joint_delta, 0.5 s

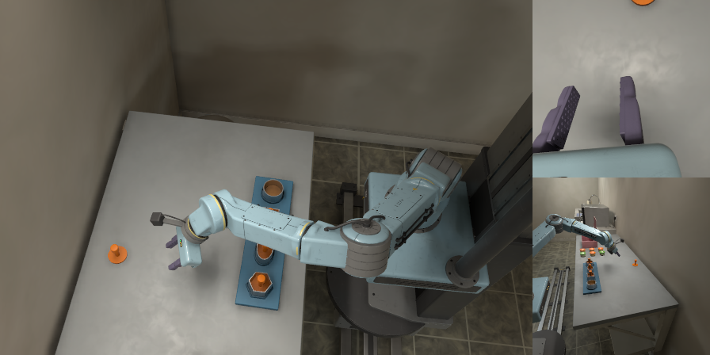R joints -59 64 -71 90 81 53 109, 701 242 110, 60 16 -79, 29 -96 2, 46. Torso joints 466. Base. Camera 498 733 1276, -1 -52 -85, -99 -8 6

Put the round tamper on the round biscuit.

R679597497178418561653500
